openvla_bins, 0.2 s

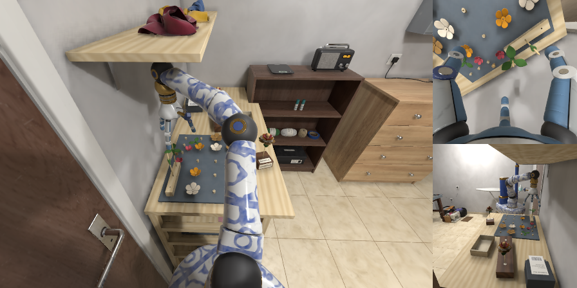R -171 -42 728, 1 77 64, -92 26 -30, 142, tips 0 -79 147, 70 40 147, -70 40 147. Base. Camera 1504, 0 -76 -65

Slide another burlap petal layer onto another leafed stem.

128 128 128 128 128 128 255 128 128 128 128 128 128 128 128 128 128 128 128
